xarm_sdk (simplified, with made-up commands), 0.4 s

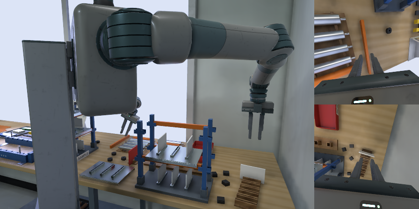R 725 -16 1028, 0 1 -100, 72 -70 -1, 29. L 301 779 872, -29 28 -92, -66 64 40, 31. Base. Camera -71 -712 1342, 39 91 -17, 92 -40 0
right.set_servo_cartesian([724.8, -15.7, 1028.1, -179.7, -0.2, 45.6])
right.set_gripper_position(196)
left.set_servo_cartesian([301.4, 778.7, 872.2, 156.3, -0.2, -134.2])
left.set_gripper_position(206)
base.move(0.0, 0.0, 0.0)

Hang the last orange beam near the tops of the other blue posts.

right.set_servo_cartesian([724.6, -15.8, 1028.2, -179.7, -0.1, 45.6])
left.set_servo_cartesian([290.0, 791.8, 831.6, 156.0, 0.0, -134.7])
